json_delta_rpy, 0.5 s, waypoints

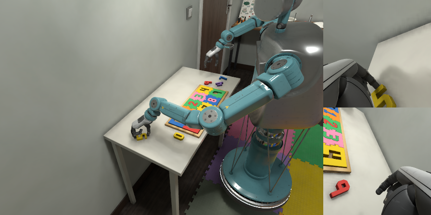R 407 -383 108, 0 0 -100, 88 47 0, 42, tips 15 8 124, 15 86 125, 6 44 74. L 671 323 18, 1 1 -100, -87 -49 -2, 35, tips 15 -11 124, 15 -79 126, 6 -44 73. Base. Camera 285 982 766, 29 -74 -61, -95 -31 -7

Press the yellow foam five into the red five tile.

{"right": {"position": {"x": 0.0, "y": 0.1, "z": 0.1}, "grip": 0.44, "thumb": {"thumb_x": -0.1, "thumb_y": 0.5, "thumb_z": 0.0}, "index": {"index_x": 0.0, "index_y": 0.2, "index_z": 0.0}, "middle": {"middle_x": 0.0, "middle_y": 0.0, "middle_z": 0.1}}, "left": {"position": {"x": -2.9, "y": -0.7, "z": 27.2}, "rotation": {"roll": 0.0, "pitch": 0.0, "yaw": -0.2}, "grip": 0.33, "thumb": {"thumb_x": 0.0, "thumb_y": -2.2, "thumb_z": 0.4}, "index": {"index_x": 0.0, "index_y": 2.3, "index_z": 0.0}, "middle": {"middle_x": 0.0, "middle_y": 0.0, "middle_z": -1.3}}, "base": {"forward": 0.2, "left": 0.2, "turn_left": 0.0}}
